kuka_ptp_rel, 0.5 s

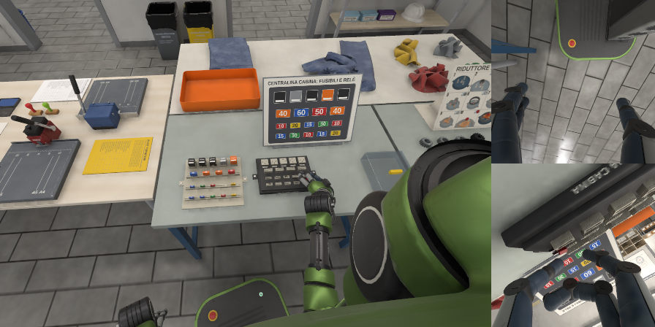R joints 31 -22 108 -30 -40 -47, 458 -436 861, 90 -16 -41, 35 83 44, 6, tips 0 -23 145, 12 22 146, -12 -21 97. L joints 10 -38 111 -12 -108 -16, 129 253 720, 4 2 -100, -99 11 -4, 126, tips 0 75 145, 12 -74 147, -12 -74 147. Torso joints 662. Base. Head -21 56. Camera 97 -25 1655, 52 -20 -83, -35 -94 0

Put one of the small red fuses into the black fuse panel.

R: PTP_REL {A1 -3.76, A2 4.71, A3 5.07, A4 -1.47, A5 -20.14, A6 -14.92}
R: GRIP(5.6)
